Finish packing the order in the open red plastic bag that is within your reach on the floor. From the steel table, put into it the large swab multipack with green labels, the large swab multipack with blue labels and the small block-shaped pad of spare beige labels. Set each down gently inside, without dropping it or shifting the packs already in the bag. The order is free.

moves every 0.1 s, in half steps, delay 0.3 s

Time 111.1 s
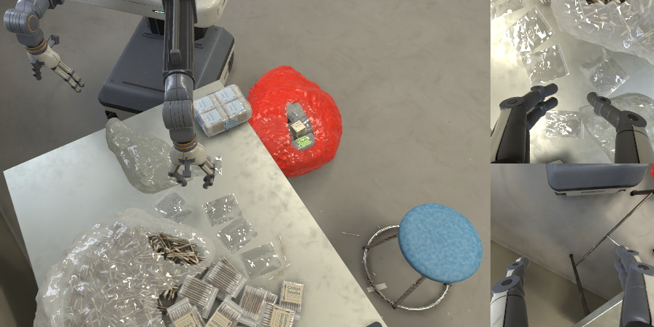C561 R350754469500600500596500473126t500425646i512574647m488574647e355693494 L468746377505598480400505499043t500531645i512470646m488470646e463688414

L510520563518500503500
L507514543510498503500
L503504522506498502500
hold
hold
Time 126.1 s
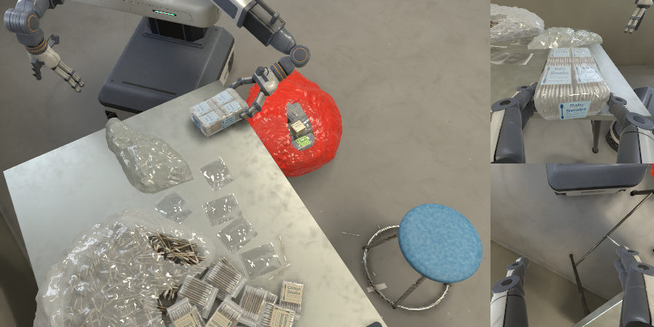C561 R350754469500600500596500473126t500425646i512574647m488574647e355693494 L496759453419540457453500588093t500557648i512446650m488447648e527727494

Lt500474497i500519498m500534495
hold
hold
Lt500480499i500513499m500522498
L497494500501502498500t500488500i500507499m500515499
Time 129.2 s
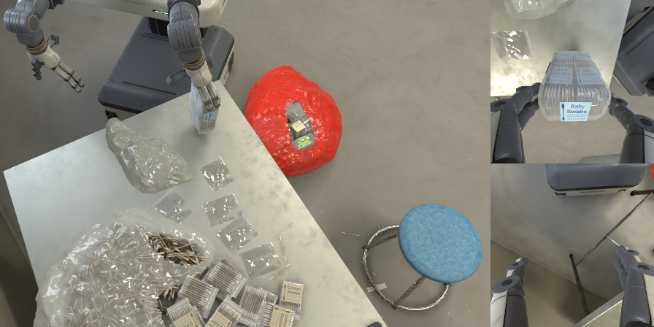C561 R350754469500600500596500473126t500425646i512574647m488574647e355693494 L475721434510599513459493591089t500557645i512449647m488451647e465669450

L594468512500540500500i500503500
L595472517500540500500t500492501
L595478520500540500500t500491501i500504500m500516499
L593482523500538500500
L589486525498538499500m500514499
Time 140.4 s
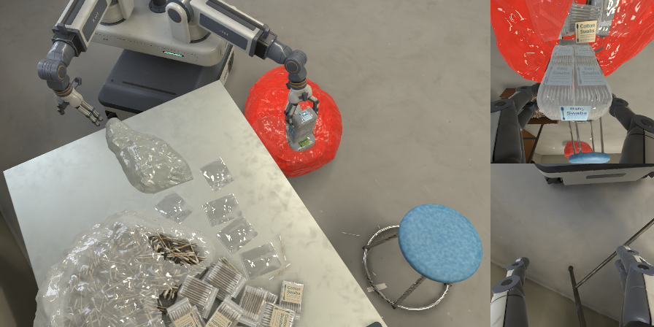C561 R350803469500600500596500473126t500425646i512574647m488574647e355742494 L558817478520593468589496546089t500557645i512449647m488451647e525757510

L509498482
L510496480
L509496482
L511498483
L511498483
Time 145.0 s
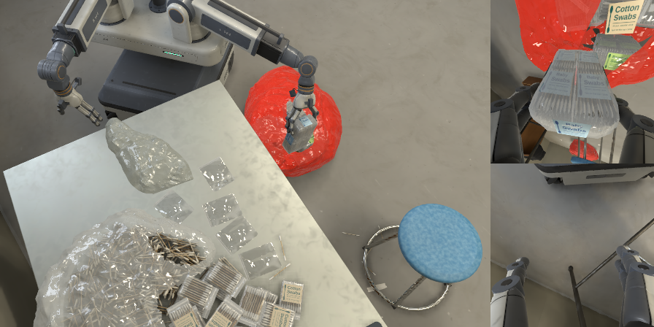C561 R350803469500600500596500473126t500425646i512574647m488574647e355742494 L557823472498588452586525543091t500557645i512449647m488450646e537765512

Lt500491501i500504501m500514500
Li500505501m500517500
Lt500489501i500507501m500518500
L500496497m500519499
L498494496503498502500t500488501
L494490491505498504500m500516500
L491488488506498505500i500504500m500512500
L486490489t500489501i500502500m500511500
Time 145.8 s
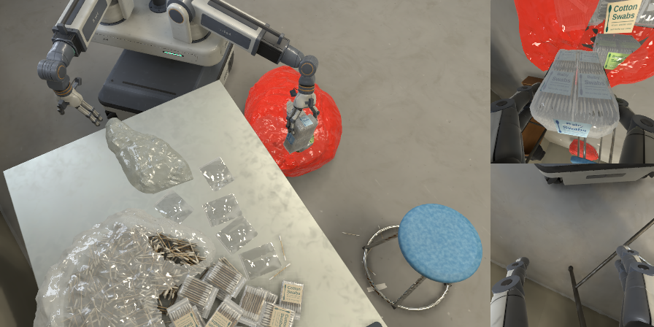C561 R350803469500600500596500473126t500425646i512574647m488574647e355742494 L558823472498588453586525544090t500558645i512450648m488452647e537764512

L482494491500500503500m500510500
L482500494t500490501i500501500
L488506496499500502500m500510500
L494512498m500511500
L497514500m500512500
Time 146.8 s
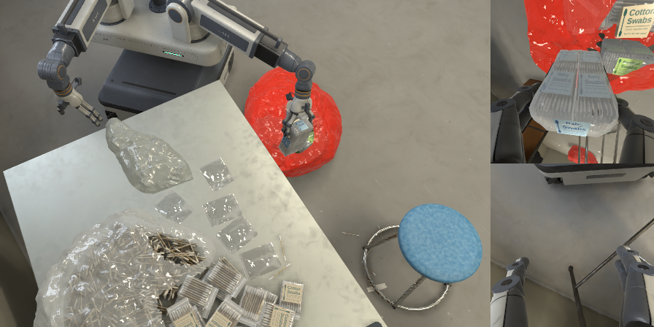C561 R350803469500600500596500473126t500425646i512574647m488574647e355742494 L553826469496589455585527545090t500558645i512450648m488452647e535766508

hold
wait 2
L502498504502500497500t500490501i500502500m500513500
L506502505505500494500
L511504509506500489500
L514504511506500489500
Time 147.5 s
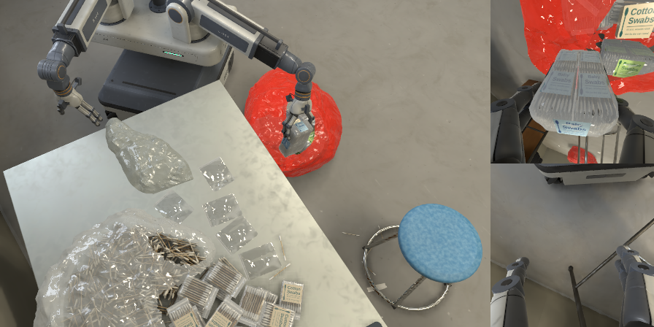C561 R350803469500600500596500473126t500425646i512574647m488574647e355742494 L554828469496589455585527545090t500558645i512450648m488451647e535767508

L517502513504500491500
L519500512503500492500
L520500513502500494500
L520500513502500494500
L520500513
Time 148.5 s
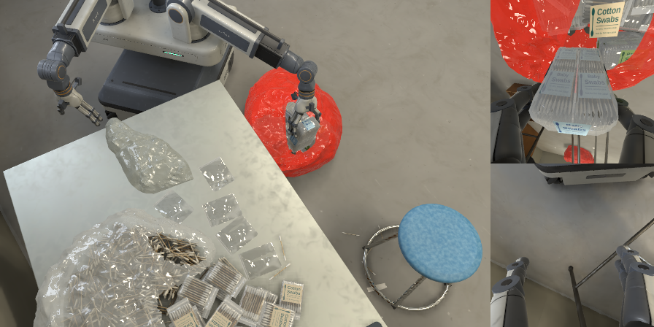C561 R350803469500600500596500473126t500425646i512574647m488574647e355742494 L562830474506592461587515547090t500558645i512450647m488451647e537768510

L506498505501500498500t500489501m500512500
Lt500490501i500503500m500511500
Lt500491501i500502500m500510500
hold
Lt500492501
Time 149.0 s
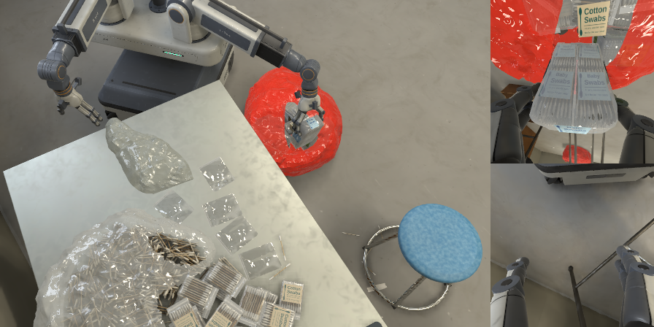C561 R350803469500600500596500473126t500425646i512574647m488574647e355742494 L565831476508592462587512547089t500557645i512450647m488451647e539768511

L498500499500502497500m500511500
L498504496m500512500
L498510493500502497500t500491501m500513500
L499514492498504496500i500504500m500514499
L496520492498504496500
L495522494496504495500
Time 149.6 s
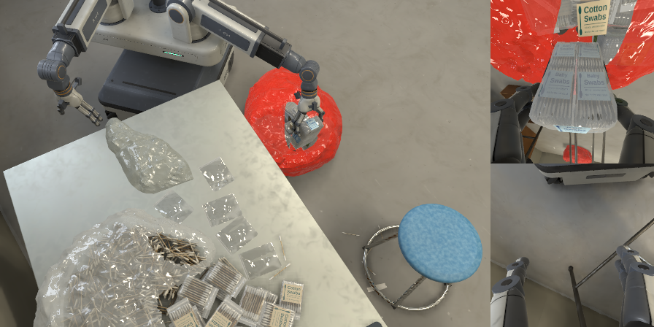C561 R350803469500600500596500473126t500425646i512574647m488574647e355742494 L565832476508592462588511546090t500557645i512449647m488451647e539769511

L495526494496502495500m500511500
L494528495495500494500
L492530494495500494500t500491500i500502500m500509500
L491528496496500495500t500492501
L488526496499500494500
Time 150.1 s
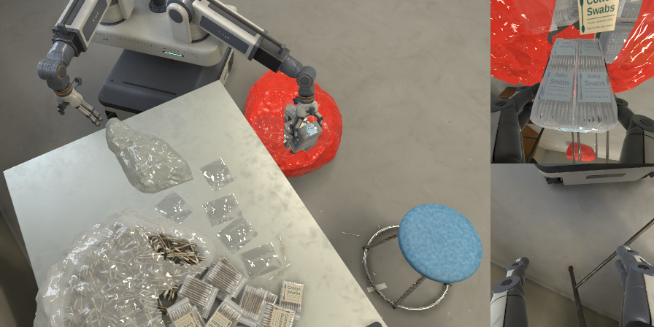C561 R350803469500600500596500473126t500425646i512574647m488574647e355742494 L564838474511591459589509544090t500557645i512450647m488451647e537774510

L485524493499500494500t500492501
L483524492m500512500
L483524492500500497500
L485522493
L488518493
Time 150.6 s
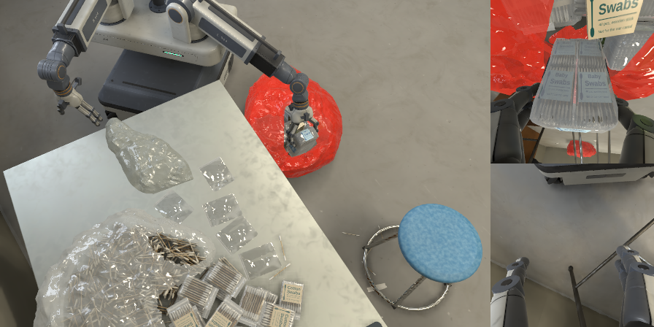C561 R350803469500600500596500473126t500425646i512574647m488574647e355742494 L562846472515589457590505544091t500558645i512449647m488451647e533781510

L491514496
L495508496
L497502498498500499500
hold
hold
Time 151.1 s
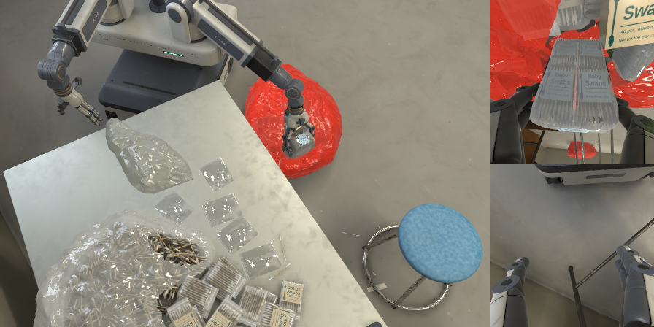C561 R350803469500600500596500473126t500425646i512574647m488574647e355742494 L559852471516589458590504544091t500559645i512449647m488451647e530786509

Lt500489501m500513500
L500498500
R500508500e498510499 L500506500e501508498
R500524500e498526499 L500522500i500503501e503526500
R500538500e498540499 L500536500e503538500
R499538502e498540499 L500538500i500504501m500515500e502540501
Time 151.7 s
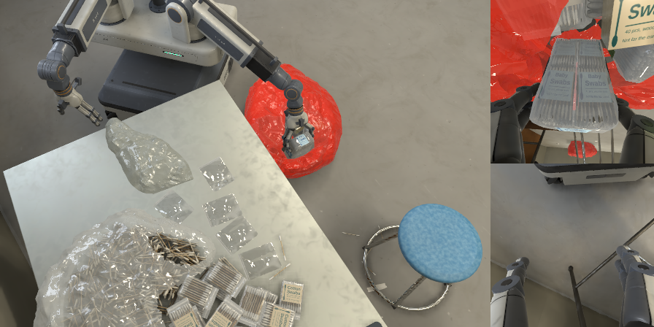C561 R350803469500600500596500473126t500425646i512574647m488574647e355742494 L559852471517589457590504544091t500558645i512449647m488451647e529787509

R499528502e498530499 L500526500t500488501i500505500m500516499e502528501
Lt500487501i500506500m500517499
R500502500
Lm500514500
Li500503500m500511500
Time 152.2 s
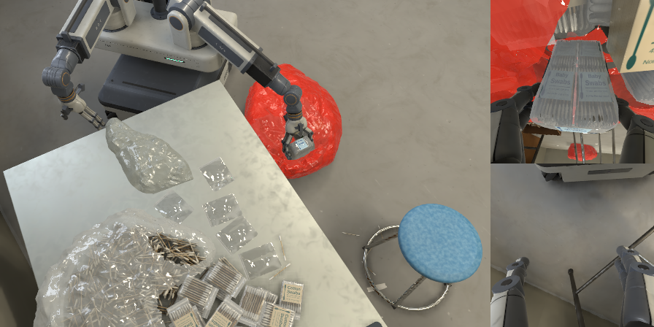C561 R350811469500600500596500473126t500425646i512574647m488574647e355750495 L559861471517589457590504544090t500558645i512450648m488452647e529795509

Lt500489501i500502500m500510500
L499500502
L499502502t500490501i500501500m500509500
L497504500
L496508502498500499500t500491501
L495510504496502499500m500513500
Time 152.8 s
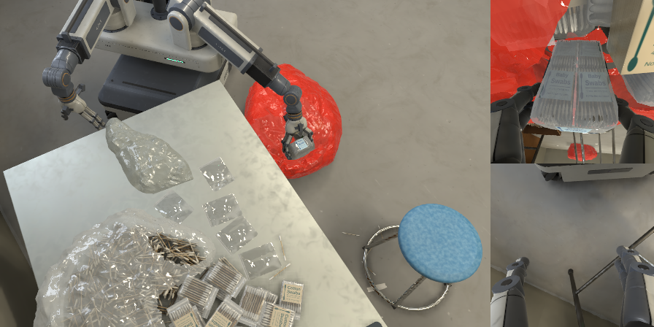C561 R350811469500600500596500473126t500425646i512574647m488574647e355750494 L559861471517589457590504544090t500558645i512450647m488452647e529796509

L496512505t500490501i500503500m500514499
L498510503497500500500t500489501
L499508502i500504500
L499506502t500486501i500505500m500511500
L499506502498500499500t500487501
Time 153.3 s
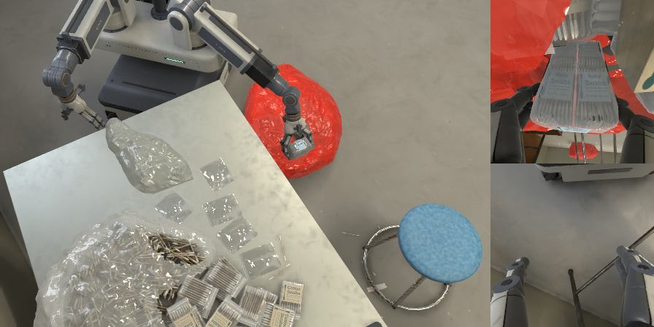C561 R350811469500600500596500473126t500425646i512574647m488574647e355750494 L558864471517588455590505543091t500558645i512450647m488452647e528798510

L499506502
L499506502t500488501i500504500m500510500
L500508500t500489501
Li500503500
Lt500490501m500510500
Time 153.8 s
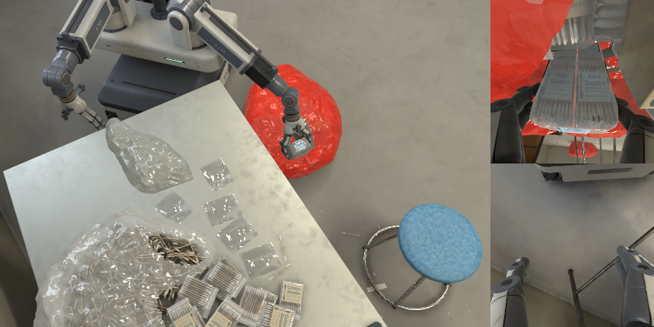C561 R350811469500600500596500473126t500425646i512574647m488574647e355750494 L557865472518587454590504543090t500558645i512450647m488451647e528800511

L500502500
Lm500509500
hold
hold
Li500503500
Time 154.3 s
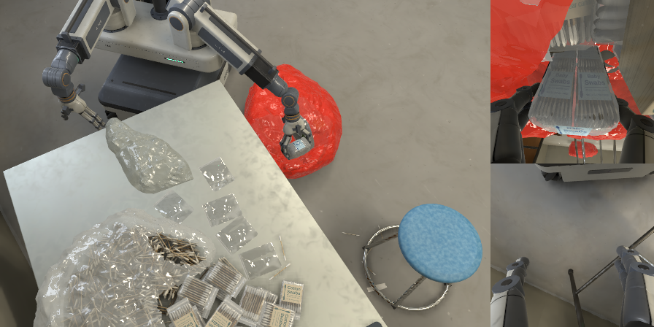C561 R350812469500600500596500473126t500425646i512574647m488574647e355750494 L557866472518587454590504543090t500558645i512450647m488451647e528801511

Lt500494501i500499500m500505500
Lt500500501i500494500m500495501
Lt500505501i500490500m500489500
Lt500505501i500490500m500488500
Lt500505500i500491499
Li500493499m500493499
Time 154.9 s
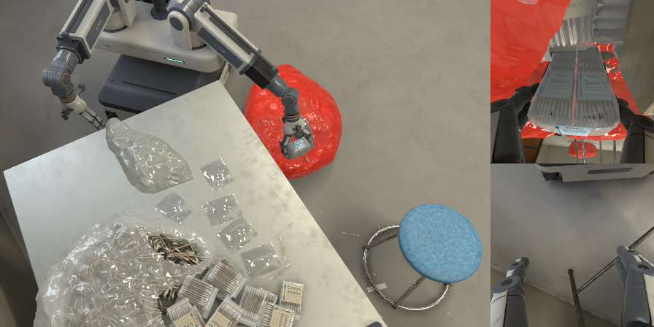C561 R350811469500600500596500473126t500425646i512574647m488574647e355750494 L557866472518587454590504543093t500558645i512448647m488449647e528801511

Li500495499m500494499
Lt500500499
Lm500495498
Lm500496499
Lt500499500i500499499m500496499
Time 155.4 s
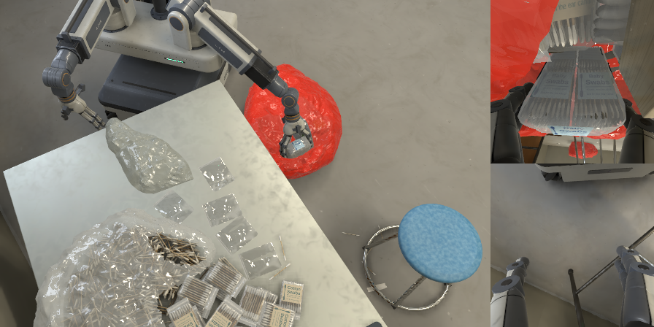C561 R350811469500600500596500473126t500425646i512574647m488574647e355750494 L558866472518587455590504543110t500565645i512437647m488439647e528801511

Li500500499
L500494500t500498501
L500488500t500497501i500501500m500499499
L499478502m500499500
L498468503m500499500
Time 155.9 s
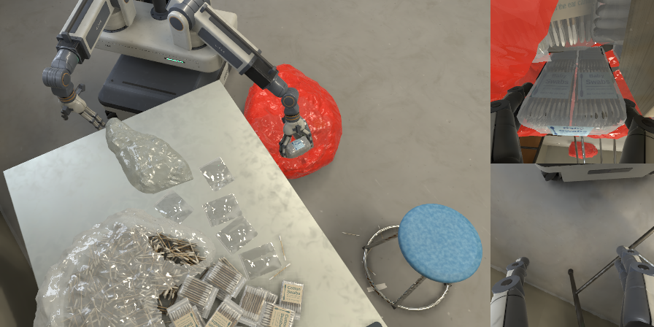C561 R350811469500600500596500473126t500425646i512574647m488574647e355750494 L558866472518587455590504543112t500565644i512436646m488436646e528801511

L496460505t500497501m500499500
L498456506i500501501
L498454506t500498501m500500499
L497452508m500502500
L498446509502500501500
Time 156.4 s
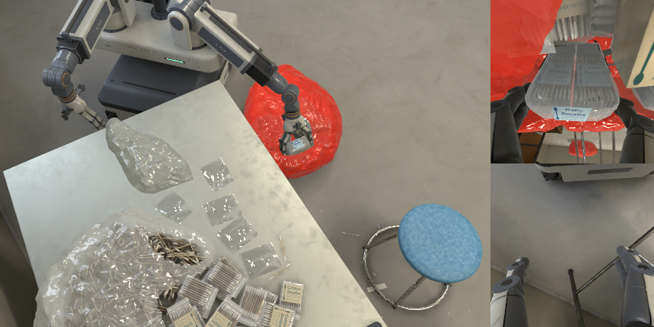C561 R350811469500600500596500473126t500425646i512574647m488574647e355750494 L557861472518587455590504543109t500563645i512437646m488437646e527796511

L501440511503500502500m500501501
L505432514506500505500t500501500
L509426517509500504500
L514422521511500506500
L522418524511500506500
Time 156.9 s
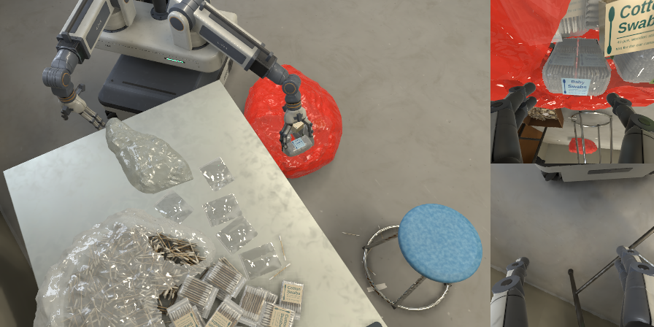C561 R350811469500600500596500473126t500425646i512574647m488574647e355750494 L557848475517588455590505543107t500562646i512438647m488438646e526785513

L527416528512500507500
L533414530514500508500
L534414531514500508500
L534414531512500507500
L531422529512500507500
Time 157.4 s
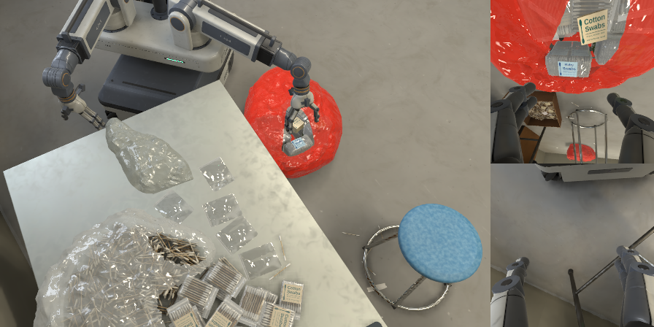C561 R350811469500600500596500473126t500425646i512574647m488574647e355750494 L561828481512593464590505544108t500563646i512438647m488438647e532767514

L528432526511500506500
L521450519506500505500
L513468513505500504500
L504484505
hold
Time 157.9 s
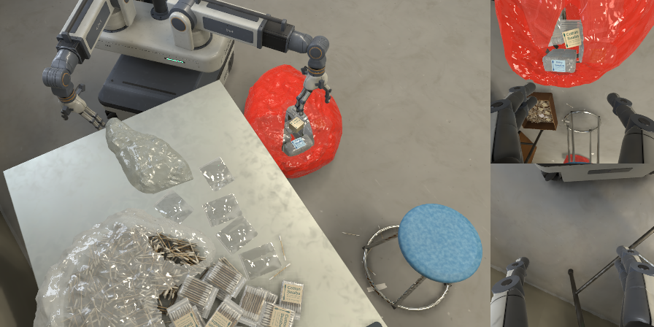C561 R350811469500600500596500473126t500425646i512574647m488574647e355750494 L569808488506597475589506544108t500563646i512438647m488438647e543750514

hold
L500498500
hold
hold
hold
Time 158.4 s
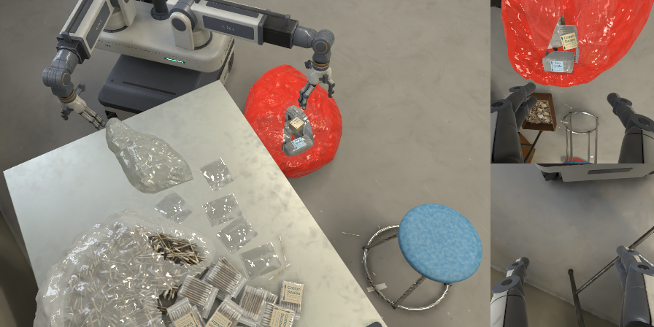C561 R350811469500600500596500473126t500425646i512574647m488574647e355750494 L570804490504597477589507544108t500563646i512438647m488438647e545746514

hold
hold
hold
hold
hold
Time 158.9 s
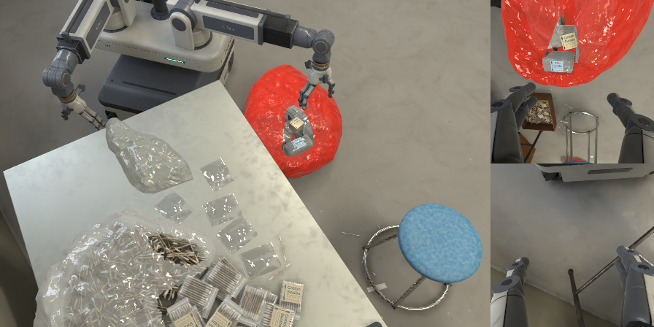C561 R350811469500600500596500473126t500425646i512574647m488574647e355750494 L570804490504597477589507544108t500563646i512438647m488438647e545746514

hold
hold
L500498500
done
